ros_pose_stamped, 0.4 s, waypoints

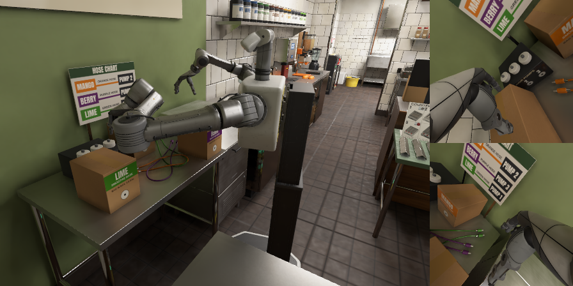R 570 -377 342, 0 0 -100, 100 0 0, 104, tips 9 -10 133, 25 112 135, 7 113 135, -11 113 131. L 648 212 276, 3 33 -95, -100 9 0, 53, tips 11 -2 134, 16 -96 136, 7 -47 81, -11 -43 71. Base. Camera -63 1113 709, 25 -88 -41, -96 -28 2
right_pose: {position: {x: 0.5700, y: -0.3772, z: 0.3415}, orientation: {x: -0.707, y: -0.707, z: 0.001, w: 0.001}}
right_gripper: {position: 0.1037}
right_thumb: {thumb_x: 0.0088, thumb_y: -0.0099, thumb_z: 0.1331}
right_index: {index_x: 0.0249, index_y: 0.1122, index_z: 0.1349}
right_middle: {middle_x: 0.0065, middle_y: 0.1127, middle_z: 0.1354}
right_ring: {ring_x: -0.0114, ring_y: 0.1131, ring_z: 0.1314}
left_pose: {position: {x: 0.6476, y: 0.2122, z: 0.2759}, orientation: {x: -0.663, y: 0.730, z: 0.113, w: 0.121}}
left_gripper: {position: 0.0534}
left_thumb: {thumb_x: 0.0106, thumb_y: -0.0020, thumb_z: 0.1343}
left_index: {index_x: 0.0164, index_y: -0.0961, index_z: 0.1356}
left_middle: {middle_x: 0.0065, middle_y: -0.0471, middle_z: 0.0807}
left_ring: {ring_x: -0.0111, ring_y: -0.0433, ring_z: 0.0713}
base: {forward: 0.0000, left: 0.0000, turn_left: 0.000}

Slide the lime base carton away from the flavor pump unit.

right_pose: {position: {x: 0.5697, y: -0.3775, z: 0.3417}, orientation: {x: -0.707, y: -0.707, z: 0.001, w: 0.001}}
left_pose: {position: {x: 0.6702, y: 0.2039, z: 0.2404}, orientation: {x: -0.589, y: 0.725, z: 0.225, w: 0.276}}
left_gripper: {position: 0.0479}
left_thumb: {thumb_x: 0.0116, thumb_y: -0.0061, thumb_z: 0.1340}
left_index: {index_x: 0.0164, index_y: -0.0934, index_z: 0.1355}
left_middle: {middle_x: 0.0063, middle_y: -0.0468, middle_z: 0.0812}
left_ring: {ring_x: -0.0111, ring_y: -0.0433, ring_z: 0.0712}
